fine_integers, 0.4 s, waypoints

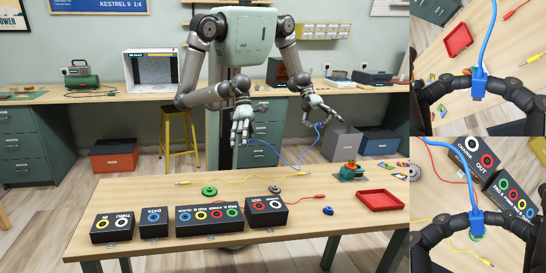R 508 -282 235, 51 -17 -85, 38 -84 39, 11, tips 0 -17 128, 23 78 145, 0 12 131, -23 78 145. L 525 101 240, 68 -8 -73, -66 -50 -56, 11, tips 0 17 128, 23 -79 145, 0 -12 131, -23 -78 145. Base. Camera 1125 -784 631, -80 42 -43, 46 89 0
50798,-28174,23461,26722,6928,6732,1126,0,-1686,12801,2303,7807,14540,0,1210,13064,-2303,7784,14515,52547,10063,23970,-22904,13656,-9696,1126,0,1691,12801,2303,-7869,14499,0,-1206,13068,-2303,-7827,14527,0,0,0

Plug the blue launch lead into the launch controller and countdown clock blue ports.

55282,-24512,24238,26770,4973,10168,0,0,121,11603,2303,7798,14546,0,-1498,11077,-2303,7775,14522,53662,10300,25042,-24204,10269,-12278,0,0,791,12301,2303,-7826,14519,0,294,12268,-2303,-7789,14545,-1,0,1
